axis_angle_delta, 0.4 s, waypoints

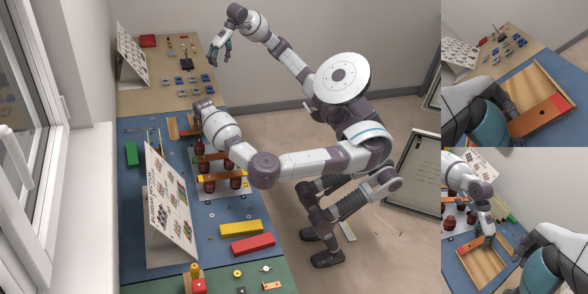R 600 -477 301, 0 0 -100, 91 42 0, 52, tips 21 22 153, 30 94 155, 6 94 154. L 747 -265 32, 4 1 -100, -8 100 0, 34, tips 22 -30 153, 30 -83 155, 6 -84 154. Base. Camera 988 1241 1262, -17 -73 -66, -98 21 2

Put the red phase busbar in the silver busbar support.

right position: -0.1 0.0 0.1; rotation: -0.07 -1.00 0.04 0.1; gripper: 5.2; thumb: 0.0 0.0 0.0; index: 0.0 0.1 0.0
left position: 0.1 0.0 2.3; rotation: -0.18 0.98 0.01 2.1; gripper: 1.9; thumb: 0.3 -3.1 -1.0; index: -0.1 2.1 -0.7; middle: 0.0 1.2 -0.4
